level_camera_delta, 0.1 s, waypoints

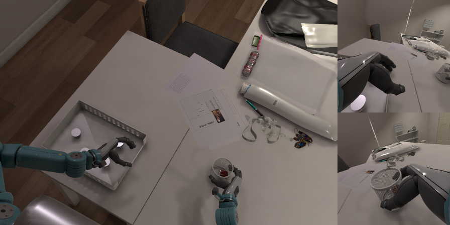R 270 1252 476, -38 56 73, 89 0 46, 74, tips 16 2 124, 21 90 125, 4 92 125. L -89 1175 511, 77 63 -8, -11 0 -99, 60, tips 15 -10 125, 21 -84 125, 4 -84 125. Camera 1303, 4 86 51, 100 -5 0

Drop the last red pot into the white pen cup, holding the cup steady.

R500500500501500500486t500512501i500493501m500497500 L445505504500497503500t500500500i500500500m500500500
